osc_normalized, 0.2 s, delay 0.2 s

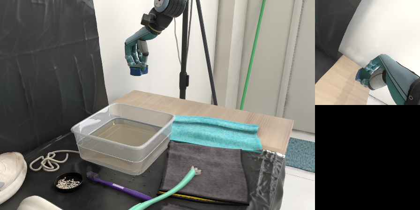R 908 -39 140, 0 -1 -100, 100 0 0, 19, tips 16 25 126, 21 60 126, 4 59 126, -13 54 122, -28 54 109. Camera 369 835 428, 43 -82 -39, -88 -47 0

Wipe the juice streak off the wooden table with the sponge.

[0.000, 0.000, 0.000, 0.000, 0.000, 0.000, 0.92, 0.000, 0.000, 0.000, 0.000, 0.000, 0.000, 0.000, 0.000, 0.000, 0.000, 0.000, 0.000, 0.000, 0.000, 0.000]
